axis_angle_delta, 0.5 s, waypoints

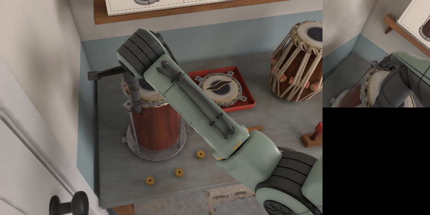R 515 427 270, 5 3 -100, 99 15 5, 115, tips 21 -21 142, 27 125 147, 5 134 146, -16 139 138. Base. Camera 32 329 795, 61 4 -79, 2 -100 -3

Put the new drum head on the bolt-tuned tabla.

position: -0.1 0.0 -0.7; rotation: -0.40 0.86 -0.32 0.3; thumb: 0.0 -0.2 -0.1; index: 0.0 0.2 -0.1; middle: 0.0 0.3 -0.1; ring: 0.0 0.2 -0.2
base: 0.0 0.0 0.0
